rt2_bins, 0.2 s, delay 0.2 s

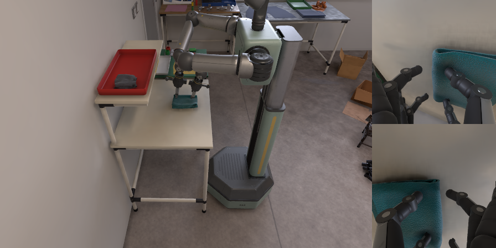R 505 -188 42, 16 -10 -98, -1 -99 10, 40, tips 0 -29 145, 23 99 132, 0 29 147, -23 101 131. L 392 -189 40, 25 -34 -91, 10 94 -32, 39, tips 0 28 144, 23 -100 132, 0 -28 146, -23 -97 133. Base. Camera 366 1243 1039, 4 -74 -67, -100 -3 -2

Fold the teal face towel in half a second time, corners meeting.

0 127 127 136 144 128 130 181 128 130 128 128 128 128 128 126 128 128 128 128 128 127 136 154 125 135 180 128 124 127 128 128 128 128 131 128 128 129 129 128 128 128
